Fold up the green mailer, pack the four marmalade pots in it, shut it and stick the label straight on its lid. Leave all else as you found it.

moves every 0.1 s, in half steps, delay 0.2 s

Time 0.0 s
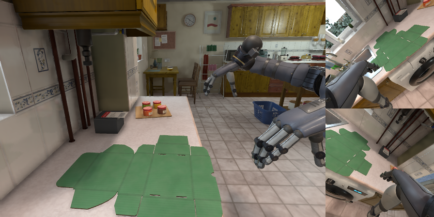C519 R559549441500600500401500517096t515488623i521606624m504606625r487607622l472604602e612522510 L560555331500600500599500483096t515512623i521394624m504394625r488393622l472396602e616548265

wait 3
Re500496502 Le509488495
R500502500e500492502 L500502500e515480492
Re501490504 Le517476493
Re501490504 Le520472491
Re501488504 Le522464491
Re501486504 Le524460490
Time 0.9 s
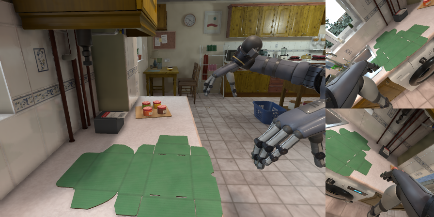C519 R559549441500600500401500517096t515488623i521606624m504606625r487607622l472604602e612520511 L560555331500600500599500483096t515512623i521394624m504394625r488393622l472396602e620543264

Re501484504 Le526452490
Re501482504 Le526444490
Re501482504 Le526436490
Re501480504 Le524432492
Re501480504 Le521430493
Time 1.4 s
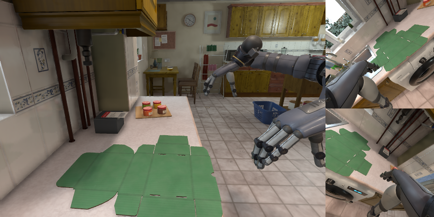C519 R559549441500600500401500517096t515488623i521606624m504606625r487607622l472604602e613516512 L560555331500600500599500483096t515512623i521394624m504394625r488393622l472396602e626530261

Re501478504 Le517430495
Re502478502 Le513432496
Re502478502 Le509440497
Re502480502 Le504448499
Re502478502 Le502454500
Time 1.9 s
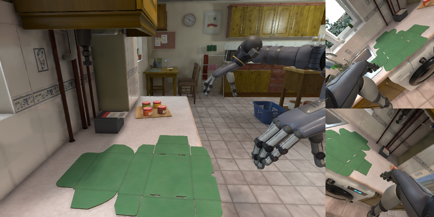C519 R559549441500600500401500517096t515488623i521606624m504606625r487607622l472604602e613510512 L560555331500600500599500483096t515512623i521394624m504394625r488393622l472396602e630512260

Re502478502 Le500460500
Re502478500 Le500464500
Re502480500 Le498470500
Re502482500 Le498476500
Re502484500 Le498480500
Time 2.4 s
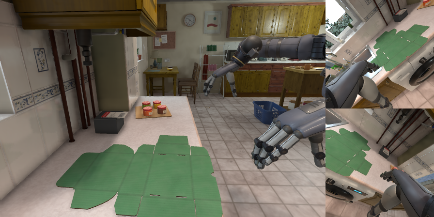C519 R559549441500600500401500517096t515488623i521606624m504606625r487607622l472604602e614504513 L560555331500600500599500483096t515512623i521394624m504394625r488393622l472396602e630501260

Re502484500 L500498500e498482500
R500498500e502486500 Le500484500
Re502488500 Le500488500
hold
Re500492500 L500498500e500492500
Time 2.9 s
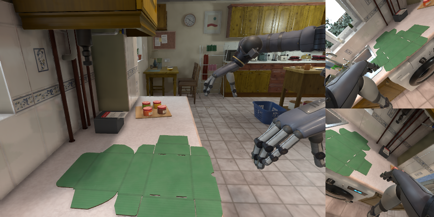C519 R559549441500600500401500517096t515488623i521606624m504606625r487607622l472604602e614500513 L560555331500600500599500483096t515512623i521394624m504394625r488393622l472396602e630496260

Le498492502
R500496500
hold
hold
hold
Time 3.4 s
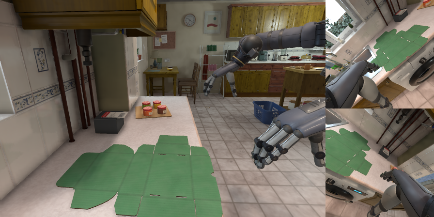C519 R559549441500600500401500517096t515488623i521606624m504606625r487607622l472604602e614498513 L560555331500600500599500483096t515512623i521394624m504394625r488393622l472396602e630495260

B500500497
B500500487
R500500502 B500500472
R501500504 B500500456
R501500506 L499498506 B500500443
R502500506 B500500435
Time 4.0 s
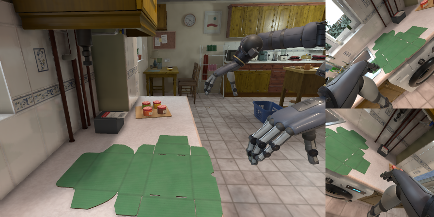C519 R562549447500600500403500522096t515488623i521606624m504606625r487607622l472604602e624498517 L557555337500600500597500478096t515512623i521394624m504394625r487393622l472396602e620495264

B500500432
B500500433
B500500438
B500500447
B500500460
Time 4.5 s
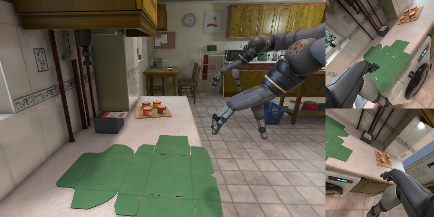C519 R579549475500600500411500546096t515488623i521606624m504606625r487607622l472604602e656498526 L547555369500600500589500454096t515512623i521394624m504394625r488393622l472396602e590496282

R500500498 B500500476
B502500492
R497498495 L500500494 B509500501
B522500502
L494504502 B535500501
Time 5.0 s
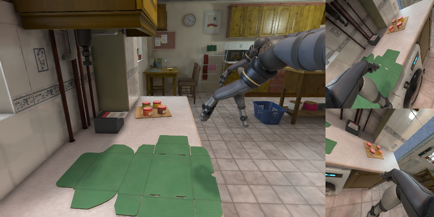C519 R588549485500600500416500555096t515488623i521606624m504606625r487607622l472604602e666498528 L545554383500600500584500445096t515512623i521394624m504394625r488393622l472396602e580495290

B547500500
B555500500
R495504505 B560500500
B560500501
B558500501
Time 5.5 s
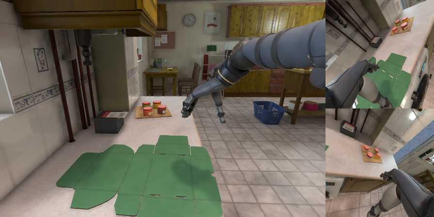C519 R567549497500600500416500555096t515488623i521606624m504606625r487607622l472604602e644498542 L525555395500600500584500445096t515512623i521394624m504394625r488393622l472396602e558495304

B553500500
B544500500
B533500500
B520500500
B507500501
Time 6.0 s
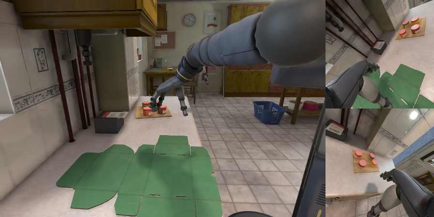C519 R543549513500600500416500554096t515488623i521606624m504606625r487607622l472604602e621498557 L500555411501600500584499446096t515512623i521394624m504394625r488393622l472396602e536495318

B500500507
B499500518
B500500530
R494502499 L496502499 B500500541
B500500550
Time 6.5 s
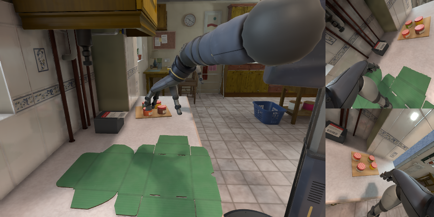C519 R538548511500600500414500551096t515488623i521606624m504606625r487607622l472604602e613498557 L499554407500600500586500449096t515512623i521394624m504394625r488393622l472396602e540495315

B500500558
R503498496 B500500565
B500500570
B500500574
R498500500 L498500500 B500500577
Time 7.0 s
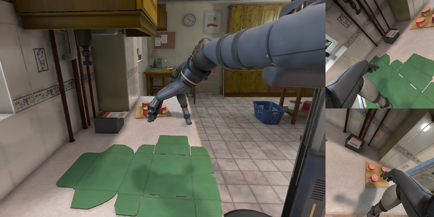C519 R521549489500600500405500532096t515488623i521606624m504606625r487607622l472604602e583498550 L505555380500600500595500468096t515512623i521394624m504394625r488393622l472396602e567494297

R498500500 L500500498 B500500578
B500500577
B500500575
B500500571
L499500502 B500500564
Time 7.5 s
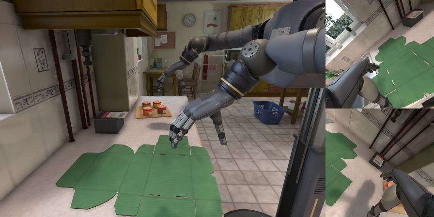C519 R506549455500600500400500503096t515488623i521606624m504606625r487607622l472604602e548498531 L523555345500600500600500497096t515512623i521394624m504394625r487393622l472396602e606493284

B500500557
B500500549
R501500503 L499498502 B500500539
B500500528
B500500518
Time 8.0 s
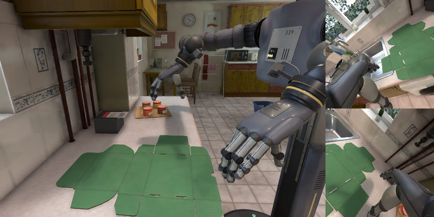C519 R502549426500600500402500481096t515488623i521606624m504606625r487607622l472604602e528498512 L543555324500600500598500519096t515512623i521394624m504394625r487393622l472396602e635494283

R500500504 L498500503
hold
R498500503
hold
hold
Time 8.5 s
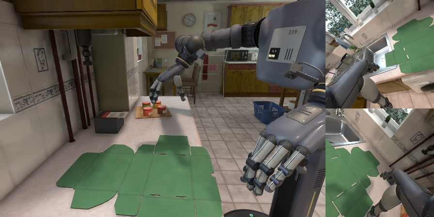C519 R502549421500600500403500477096t515488623i521606624m504606625r487607622l472604602e525498509 L547555320500600500597500523096t515512623i521394624m504394625r488393622l472396602e639495283

hold
E491501
E467505
E436511
E412515
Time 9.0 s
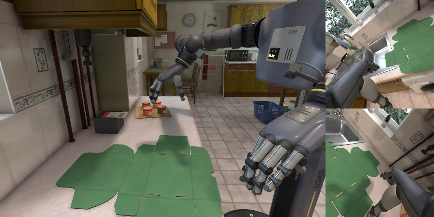C519 R502549421500600500403500477096t515488623i521606624m504606625r487607622l472604602e525498509 L547555320500600500597500523096t515512623i521394624m504394625r488393622l472396602e639495283

E405516
E421513
E451508
hold
hold
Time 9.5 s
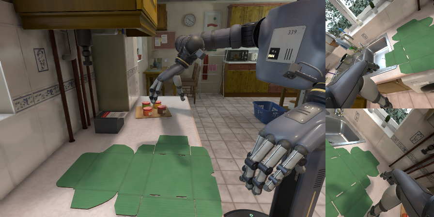C519 R502549422500600500403500477096t515488623i521606624m504606625r487607622l472604602e525498509 L547555320500600500597500523096t515512623i521394624m504394625r488393622l472396602e639495283

hold
hold
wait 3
R504502498498500498500
R510506495492504492500
R519512489487506485500e502502500
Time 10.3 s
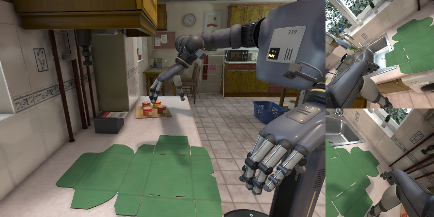C519 R502549421500600500403500477096t515488623i521606624m504606625r487607622l472604602e525499509 L547555320500600500597500523096t515512623i521394624m504394625r488393622l472396602e639495283

R527516482481510479500e502502504
R536516476476514470500e504506506
R544516473472518462500e506510508
R550514467467524454500e506510506
R556508461463530446500e506508508
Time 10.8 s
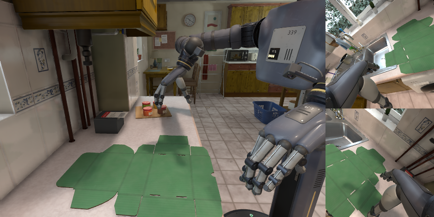C519 R510552416519597482403517485096t515488623i521606624m504606625r487607622l472604602e526500510 L547555320500600500597500523096t515512623i521394624m504394625r488393622l472396602e639495283

R561500458462536440500e507512510
R559488455460544431500e509514513
R555476453459550423500e511514517
R545464453459556415500e511514515
R529452456462562408500e511512513
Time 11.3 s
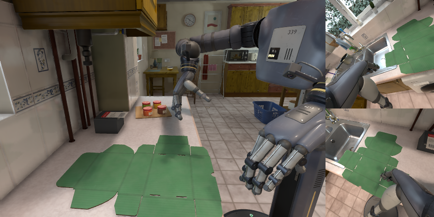C519 R527551403552560439424566501096t515488623i521606624m504606625r487607622l472604602e528504513 L547555320500600500597500523096t515512623i521394624m504394625r488393622l472396602e639495283

R510444461464566400500e513514515
R492440465466570392500e515518517
R472444472469572386500e515518517
R449452485471572382500e515516517
R432462498473572380500e517518517
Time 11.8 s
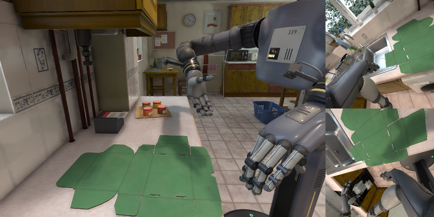C519 R530534390522491403509599493096t515488623i521606624m504606625r487607622l472604602e532507517 L547555320500600500597500523096t515512623i521394624m504394625r488393622l472396602e639495283

R419476509475572378500e517516517
R413496521473570376500e517516517
R410514533473570378500
R413530545473568382500
R421546551473566386500
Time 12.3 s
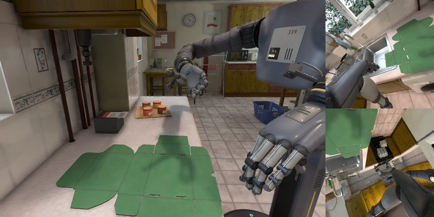C519 R506528393439493421573533440096t515488623i521606624m504606625r487607622l472604602e536510522 L547555320500600500597500523096t515512623i521394624m504394625r488393622l472396602e639495283

R432558558472566392500
R444564561474564400500e515508515
R458570562475562408500e511504513
R470570560477560416500
R482568559481556425500
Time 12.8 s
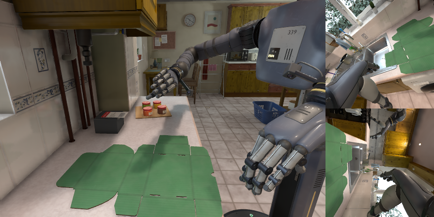C519 R486545410426555462515458410096t515488623i521606624m504606625r487607622l472604602e540514525 L547555320500600500597500523096t515512623i521394624m504394625r488393622l472396602e639495283

R491562556482552433500
R499556548485546443500e508500506
R503546542489540453500
R506538534492534461500
R506532526494528470500
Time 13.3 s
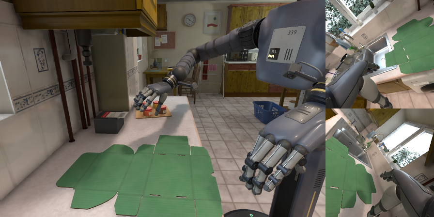C519 R484564425460589478444457429096t515488623i521606624m504606625r487607622l472604602e543515528 L547555320500600500597500523096t515512623i521394624m504394625r488393622l472396602e639495283

R505520518495520480500
R503510510499510490500
R502504504
R500502500500500500500
R500500500
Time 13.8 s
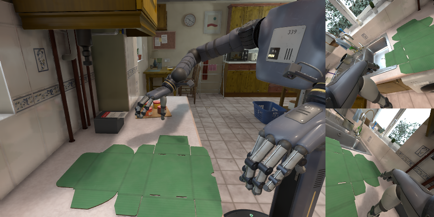C519 R486570431475595480423469444096t515488623i521606624m504606625r487607622l472604602e544516528 L547555320500600500597500523096t515512623i521394624m504394625r488393622l472396602e639495283

hold
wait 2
R499498486 L472500532500514500500t500493501i500507501m500508500r500508500l500505503
R498496470 L444502567500526500500t500489501i500512501m500512500r500512500l500509505
R494496464 L431502578500532500500t500488501i500513501m500512500r500512500l500509504
R492496465e477500475 L431502576500534500500t500488500i500511500m500512500r500512500l501510504
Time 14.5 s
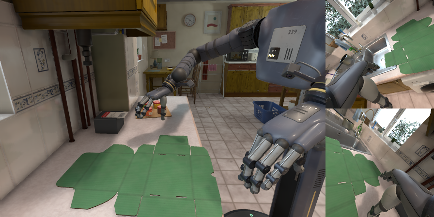C519 R486570429475595480424468444096t515488623i521606624m504606625r487607622l472604602e542517526 L543555325500600500599500517095t515508624i521399625m504398625r488398622l472398604e633511285

R496496470e478500473 L437502574500532500500t500488500i500511500m500512500r500512500l501508503
R498496472e483504477 L444502571498532500500t500487500i500511500m500512500r500512500l500513502
R500496472500498500500e485508475 L448504567500532500500t500487500i500511500m500512500r500512500l500514501
R500496472 L450506563500532500500t500489500i500512500m500512500r500512500l500511500
R497498476502500500500 L450508559500532500500t500492500i500505500m500505500r500505500l500502499
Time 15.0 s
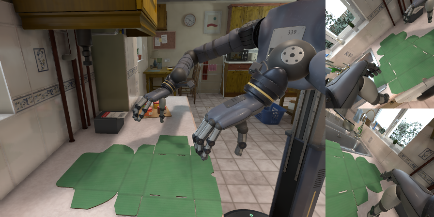C519 R485569420475595480424469444096t515488623i521606624m504606625r487607622l472604602e537518519 L526556345501600499599499486056t515489624i521418626m504418625r488417622l473416610e609531295

R497498478 L452508557500532502500t500498500i500505500m500505500r500504500l500503500
R497498480 L455508553500532502500t500498500r500502500
R499498482 L459508550502532500500t500497499i500504499l500503500
R499498486 L461510546502530500500t500498500i500501500
R499500490500498500500 L463512544500530500500
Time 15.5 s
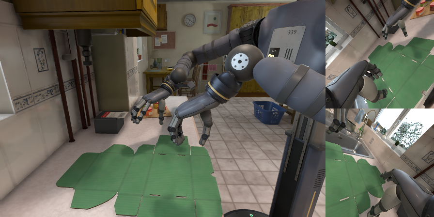C519 R484568413476595481424469443096t515488623i521606624m504606625r487607622l472604602e534520514 L513558361501600499590499456037t515480624i521428626m504428625r488427622l473425609e592535304

R498500494 L468514540500532500500
R500500496 L470514536500532502500
R502502498 L474516532500532502500
R502504498 L476516531500532500500
R500510500 L478518527500532500500
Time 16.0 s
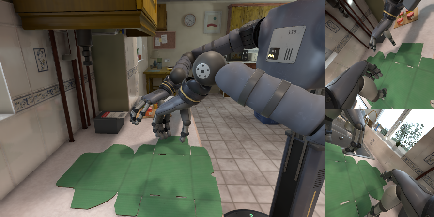C519 R484568411476595481424469442096t515488623i521606624m504606625r487607622l472604602e534520513 L503562372501600499573499431035t515478624i521429626m504428625r488427622l473426609e581535312

R500514500 L481518523500532500500
R500518500 L483520519500530500500
R500522500 L487522515500530500500
R502524500 L491524511500532500500
R502526500 L493526510500532500500
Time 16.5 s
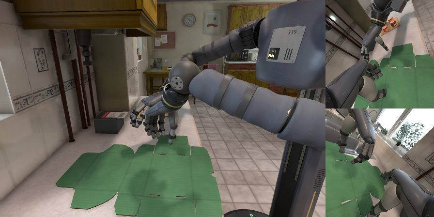C519 R484572411476595481424469442096t515488623i521606624m504606625r487607622l472604602e534523512 L498567379501600498549498413035t515478624i521429626m504428625r488427622l473426609e573534319

R500528500 L496532506500526500500
R500530500 L498542502500520500500
R500532500e502512494 L500570500
R500530500e502510494 L502590500
R502520500 L502562498500500500500
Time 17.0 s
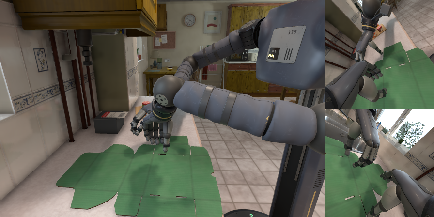C519 R484580411476595481424469442096t515488623i521606624m504606625r487607622l472604602e536526511 L496577380501600498526498404035t515478624i521429626m504428625r488427622l473426609e571536325

L500520498
hold
R500498500
hold
L500500500
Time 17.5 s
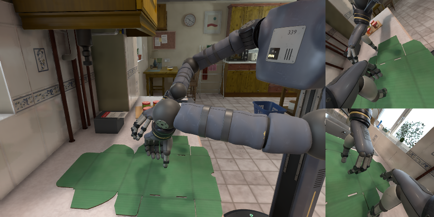C519 R484583411476595481424469442096t515488623i521606624m504606625r487607622l472604602e536528511 L497588380501600498526498403035t515478624i521429626m504428625r488427622l473426609e572539326

R500512498 L500510500
R502532498 L502528498
R504542498 L504538498
R502538500 L502534498
R500524500 L502524500
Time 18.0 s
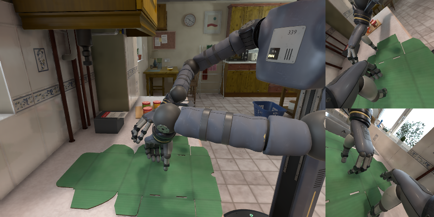C519 R484589411476595481424469442096t515488623i521606624m504606625r487607622l472604602e537531509 L497593380501600498526498404035t515478624i521429626m504428625r488427622l473426609e572541327

L502516498i500499500
R500516502 Li500498500m500499500
hold
Rt502500500 Li501497501
R500514508 L504514504498498498500
